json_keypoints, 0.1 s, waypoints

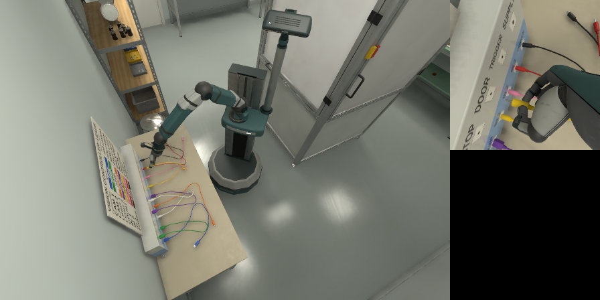R 609 -398 146, 82 1 -57, -50 -46 -73, 2, tips 18 34 106, 18 57 108, 7 45 62. Base. Camera 1023 222 1283, -51 -17 -84, -32 95 1
{"arm": {"points": [510.6, -398.6, 214.6, 614.6, -392.7, 154.0, 603.7, -402.7, 138.2], "thumb": [18.0, 34.4, 105.9], "index": [18.5, 56.5, 108.0], "middle": [6.6, 45.4, 62.3]}, "base": [0.0, 0.0, 0.000]}

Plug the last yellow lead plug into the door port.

{"arm": {"points": [514.9, -404.5, 211.3, 618.6, -398.8, 150.4, 608.6, -408.1, 135.8], "thumb": [19.0, 38.4, 103.9], "index": [19.5, 51.5, 105.0], "middle": [6.6, 44.4, 63.7]}}
